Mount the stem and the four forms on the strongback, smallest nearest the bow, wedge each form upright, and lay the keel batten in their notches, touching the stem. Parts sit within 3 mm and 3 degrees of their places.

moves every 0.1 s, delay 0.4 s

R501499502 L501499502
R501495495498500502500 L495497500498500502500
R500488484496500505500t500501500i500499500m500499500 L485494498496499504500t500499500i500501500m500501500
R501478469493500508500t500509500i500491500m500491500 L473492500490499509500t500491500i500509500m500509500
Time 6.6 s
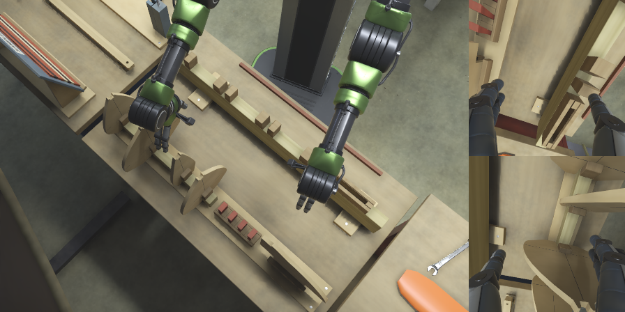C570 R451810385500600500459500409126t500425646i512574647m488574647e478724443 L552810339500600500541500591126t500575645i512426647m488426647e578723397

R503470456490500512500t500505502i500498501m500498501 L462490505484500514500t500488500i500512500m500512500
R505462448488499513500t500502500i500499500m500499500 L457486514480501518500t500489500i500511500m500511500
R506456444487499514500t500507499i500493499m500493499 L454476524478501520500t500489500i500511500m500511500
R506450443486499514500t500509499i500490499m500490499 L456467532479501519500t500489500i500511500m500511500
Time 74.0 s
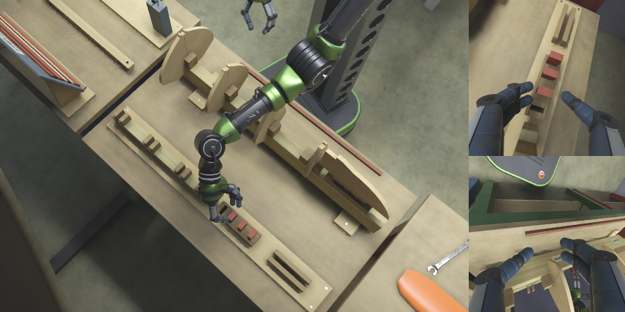C570 R517820479502581442584467457041t500471645i512529647m488529646e523753588 L493828324538586465451487414043t500530646i512471647m488471646e548759408

Lt500498500i500502500m500502500
Lt500498500i500502500m500502500
Lt500496500i500505500m500505500
hold
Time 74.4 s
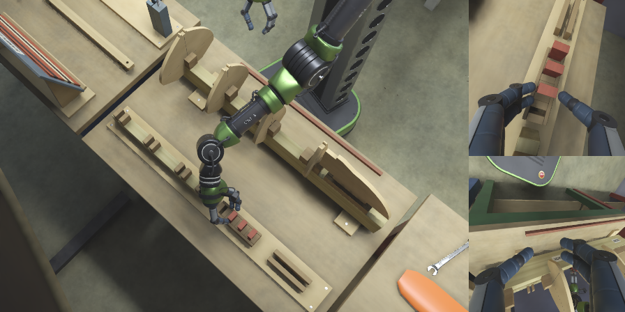C570 R517820479502581442584467457041t500471645i512529647m488529646e523753588 L493835324538586465451487414035t500526645i512475646m488473646e545757406

Lt500501500i500499500m500505500
Lm500505500
Lt500496499i500503499m500502499
Lt500492498i500507499m500503499
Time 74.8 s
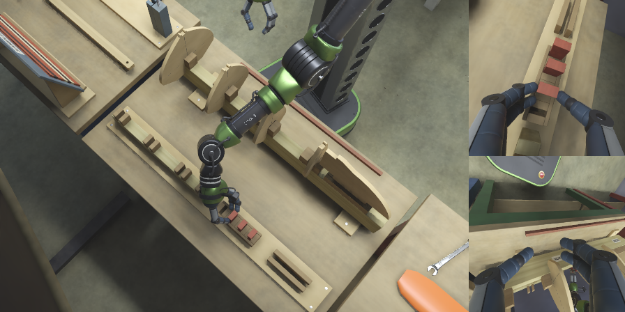C570 R517820479502581442584467457041t500471645i512529647m488529646e523753588 L493837324537586465450487414027t500522645i512478646m488477646e545757406

Lt500489497i500509498m500504498
L501498500
L501492500i500510497m500503499
L501484500i500511497
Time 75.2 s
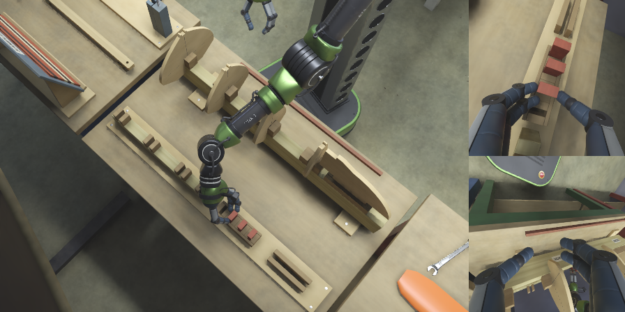C570 R517820479502581442584467457041t500471645i512529647m488529646e523753588 L493837324537586465450487414025t500522645i512478646m488483646e545757406

L501475500
L501470501m500501500
L499468505500499500500
L496468512499499500500
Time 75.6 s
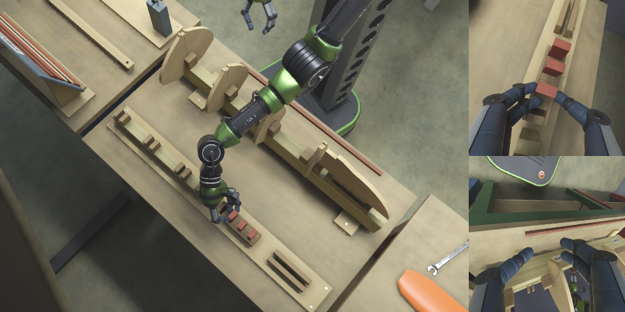C570 R517820479502581442584467457041t500471645i512529647m488529646e523753588 L493837324537586465450487414020t500519645i512478647m488486645e545757406

L489469527498498499500
L483470543497497499500
L477471556
L475473565498498501500
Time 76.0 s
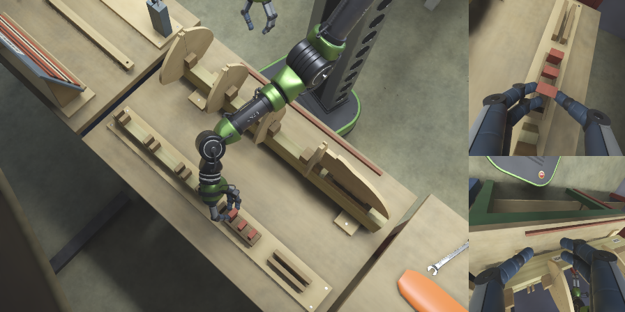C570 R517820479502581442584467457041t500471645i512529647m488529646e523753588 L493829324537586465450487414019t500519645i512478647m488487645e548760408

L474474569
L475476571500499502500
L475477572500500502500
L475478572501500503500
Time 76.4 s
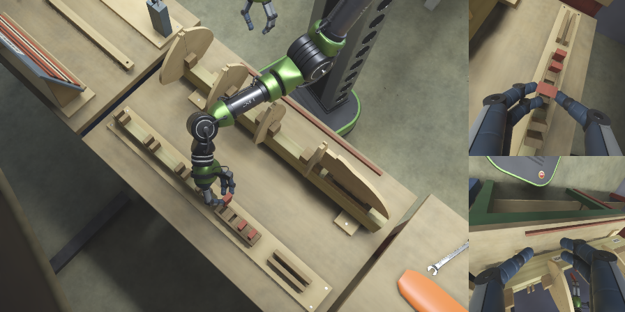C570 R517820479502581442584467457041t500471645i512529647m488529646e523753588 L489819333538585464452485414019t500519645i512478647m488488645e549762414

L475478573501501503500
L476478573501501504500
L477478573501501504500
L479479573501501505500
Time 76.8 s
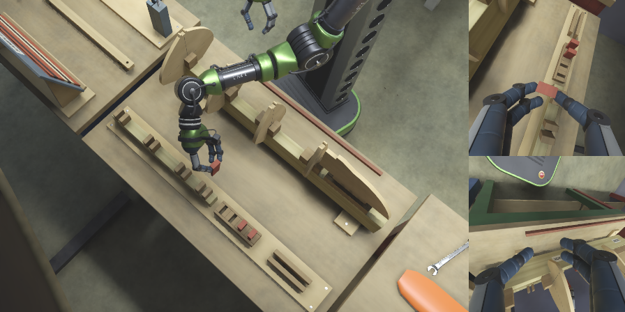C570 R517820479502581442584467457041t500471645i512529647m488529646e523753588 L479810359537585463453482413019t500518645i512478647m488488645e548764423

L486481575
L496484575500501501500
L513490571499501497500
L527496564499500493500
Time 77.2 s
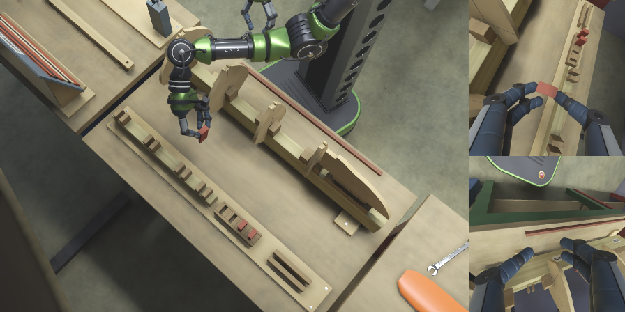C570 R517820479502581442584467457041t500471645i512529647m488529646e523754588 L471803383533587463453481414019t500518645i512478647m488488645e546764431

L538502553499500491500
L541505542499500490500t500494498i500512496
L539507531500500491500
L532506522500500493500
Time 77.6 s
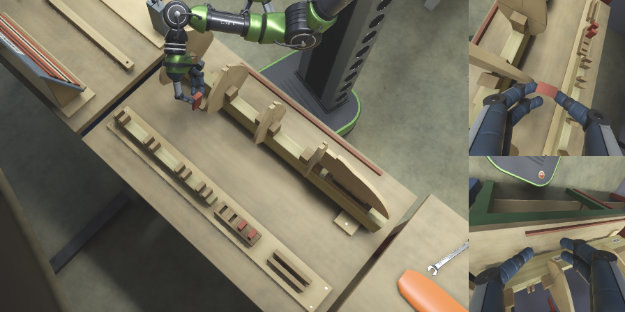C570 R517820479502581442584467457041t500471645i512529647m488529646e523754588 L468797407530587462452479415019t500518645i512478647m488488645e545763439

L521504513
L512502506
L505500502500499499500
hold
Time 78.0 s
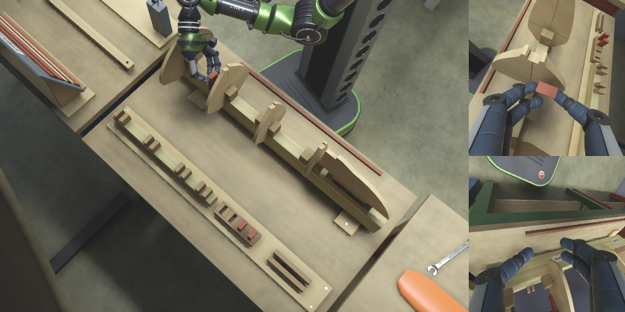C570 R517820479502581442584467457041t500471645i512529647m488529646e523754588 L480799423538583461450483415019t500519645i512478647m488488645e552766444

hold
hold
hold
hold
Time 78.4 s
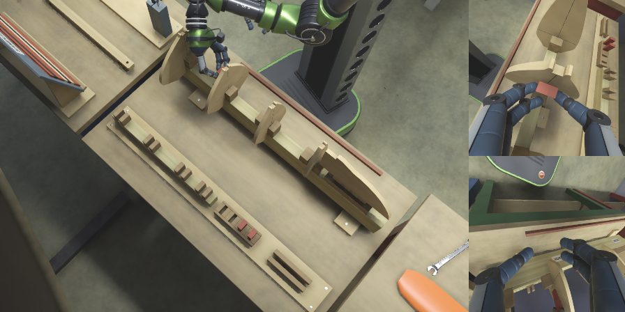C570 R517820479502581442584467457041t500471645i512529647m488529646e523754588 L485800426541582461449485415019t500519645i512478647m488488645e555767444

L502500499
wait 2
L503507497500497498500
L504515496499495496500
L504520496500495497500
L503521497501497499500
L503520498502499501500
